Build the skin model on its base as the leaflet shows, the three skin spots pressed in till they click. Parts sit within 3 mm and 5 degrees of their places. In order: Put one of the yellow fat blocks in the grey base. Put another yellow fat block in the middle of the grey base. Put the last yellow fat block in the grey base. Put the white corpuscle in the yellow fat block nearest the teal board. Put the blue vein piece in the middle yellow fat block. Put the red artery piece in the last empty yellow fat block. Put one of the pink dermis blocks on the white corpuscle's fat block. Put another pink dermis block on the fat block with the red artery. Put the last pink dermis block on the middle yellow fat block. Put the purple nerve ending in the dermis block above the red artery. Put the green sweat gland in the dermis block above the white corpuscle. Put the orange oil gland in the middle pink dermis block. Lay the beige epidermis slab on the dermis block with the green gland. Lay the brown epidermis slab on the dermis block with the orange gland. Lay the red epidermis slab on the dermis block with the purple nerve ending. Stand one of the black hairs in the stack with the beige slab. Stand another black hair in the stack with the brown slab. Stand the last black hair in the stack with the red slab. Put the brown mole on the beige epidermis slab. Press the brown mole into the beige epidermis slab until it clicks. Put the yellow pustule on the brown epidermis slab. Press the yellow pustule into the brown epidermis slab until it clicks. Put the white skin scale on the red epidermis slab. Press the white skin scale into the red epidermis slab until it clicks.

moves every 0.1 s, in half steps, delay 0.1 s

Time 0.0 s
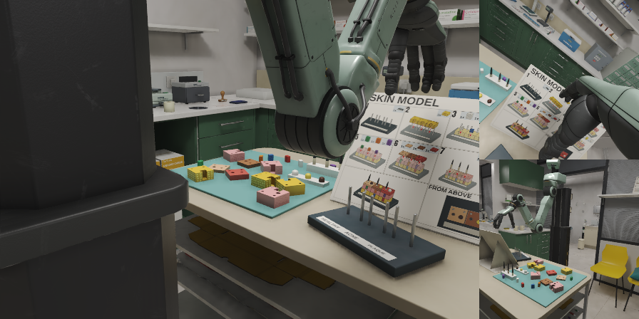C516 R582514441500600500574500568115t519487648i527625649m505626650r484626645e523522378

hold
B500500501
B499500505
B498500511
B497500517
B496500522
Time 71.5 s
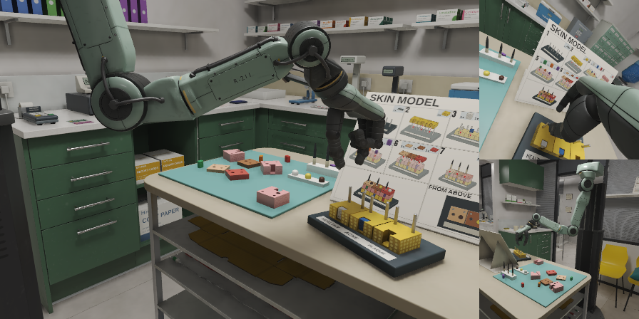C516 R553550436504600502593495537015t519532649i520580650m508553589r487548579e442520419

R486498603
R486500603502498499500
R486502603
R484506602
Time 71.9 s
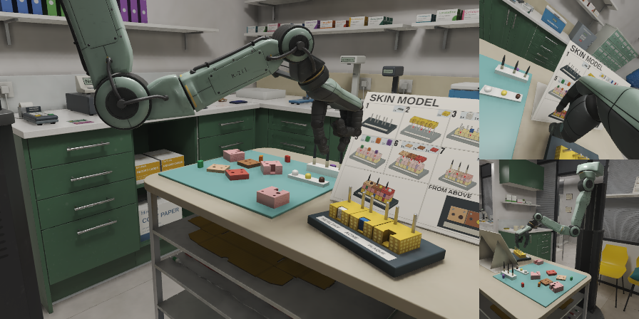C516 R550550456504600502593495538015t519532649i520580650m508553589r487548579e441520423

R484508602502498499500
R486510603
R486510603500498500500
R485512601
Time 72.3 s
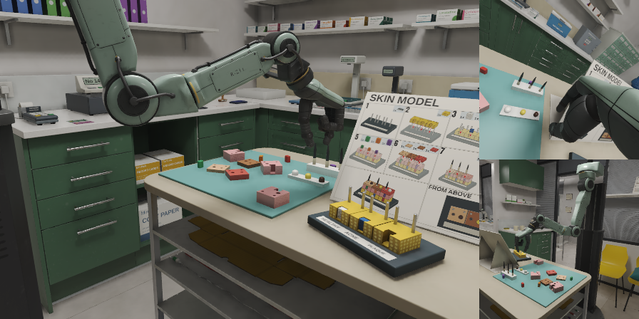C516 R547551479504600502592495538015t519532649i520580650m508553589r487548579e443520429

R485516601502498499500
R485518601
R485518599
R485520599502498499500
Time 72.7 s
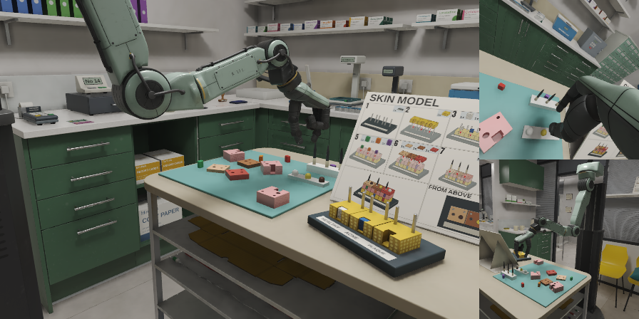C516 R543555505504600502592495539015t519532649i520580650m508553589r487548579e447517439

R485524599
R485528599
R486532597
R487536592500498500500
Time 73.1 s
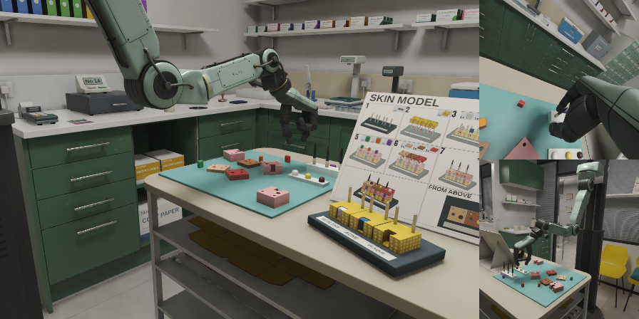C516 R540561527504600502592496540015t519532649i520580650m508553589r487548580e451512451

R488542580
R490544563
R495540536
R500534515
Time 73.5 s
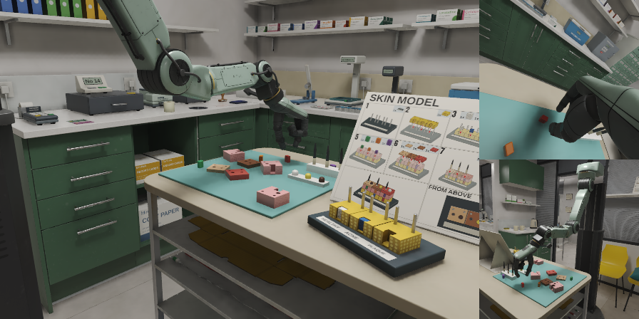C516 R537570543504600501591496541015t519532649i520580650m508553589r487548580e454508459

R501520502
hold
hold
hold
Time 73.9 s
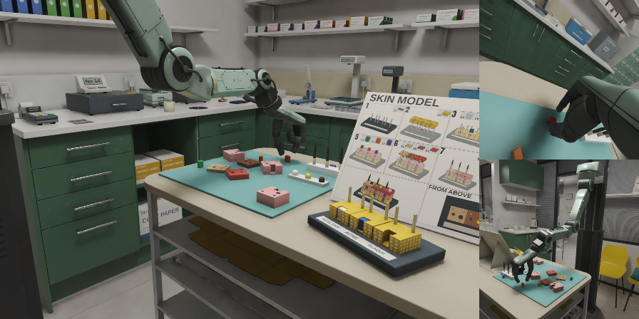C516 R537574545504600502591496541015t519532649i520580650m508553589r487548580e455507461

R500500500
R500506500t500503500i500497500
R500516500500498500500t500505500i500496500
R499522498i500496500
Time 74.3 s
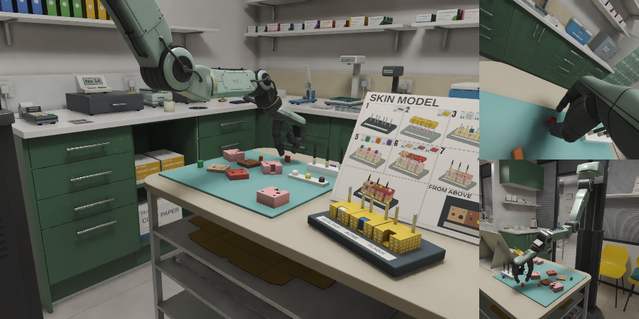C516 R537576545504600502591496542012t520534649i521578650m508553589r487548580e455507461

R499520498502498499500t500504500i500496500
R500510500t500504500i501496500
R500504500t500504500i501496500
Rt500504500i501496500
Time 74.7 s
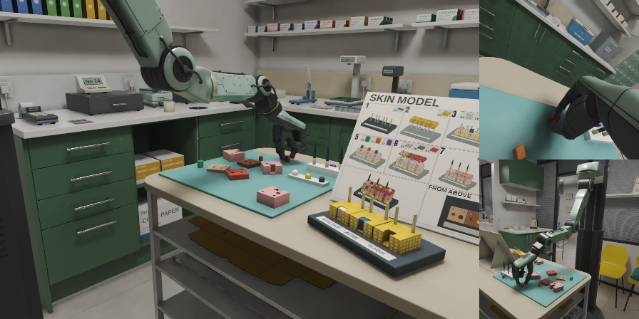C516 R537579545504600503590495542005t520539649i521574650m508553589r487548580e455507461

Rt500504500i500496500
Rt500504500i500496500
Rt500504500i500496500
Rt500502499i500497499
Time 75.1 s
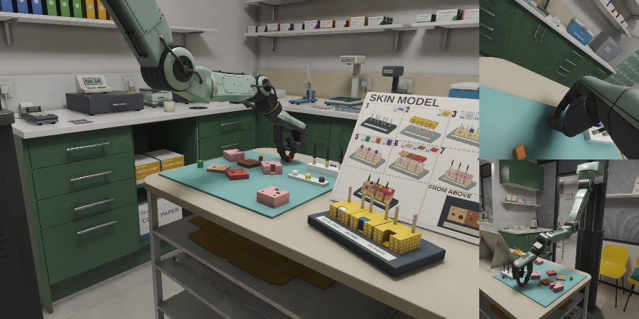C516 R537579545504600503590495542000t520542649i521571651m508553589r487548580e455507461

Rt500507497i501493497m500500497r500500498
R501492496t501512496i502489496m500500496r500500496
R501474487499500498500i502489496
R505462465m500500496r500500496
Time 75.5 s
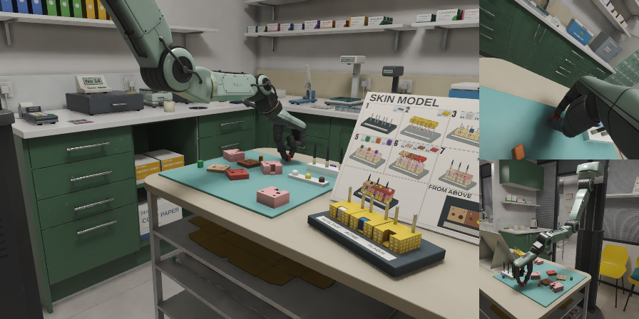C516 R537576543505600503590494542000t520543648i522569650m508553586r487548576e454508460

R511458433499502498500m500500496r500500497
R515460407499502496500r500500497
R516466398m500500496r500501497
R518472398498500499500
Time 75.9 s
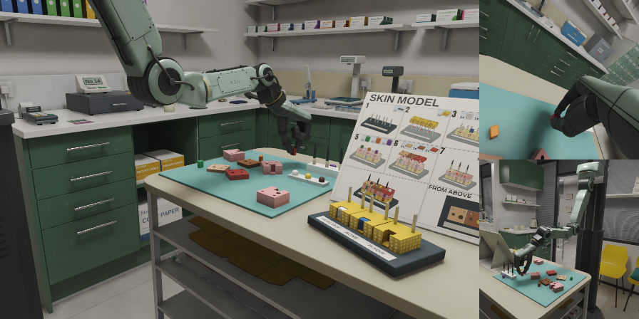C516 R540567525507600503591492541000t520543648i522569650m508553582r487549572e449514447

R518476398497502497500m500500496r500501497
R516478396499502496500
R515478395499502496500m500500497r500501497
R517480394499502496500
